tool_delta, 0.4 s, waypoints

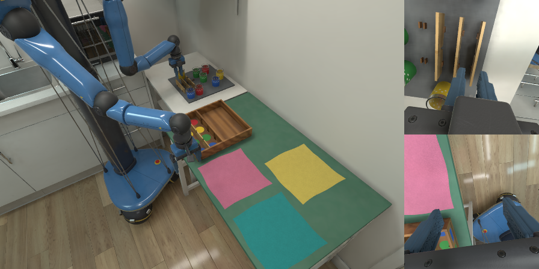R -112 758 580, 0 100 0, -86 0 -51, 94. L -209 808 1361, 1 100 -1, -88 0 -48, 22. Base. Camera 920, -5 71 70, 100 7 0

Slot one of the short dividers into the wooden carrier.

R500500500 L484506537500499500500 B500500500
